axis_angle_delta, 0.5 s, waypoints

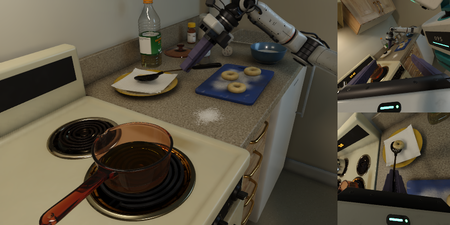R 469 -564 96, 67 -3 -74, -65 -53 -55, 8. L 371 100 207, 1 -99 -14, -91 5 -41, 128. Camera 671 249 412, -15 -85 -50, -98 19 -3

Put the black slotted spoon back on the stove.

right position: 0.9 3.1 1.0; rotation: 0.95 -0.25 0.17 2.0; gripper: 0.0
left position: 0.0 0.0 0.0
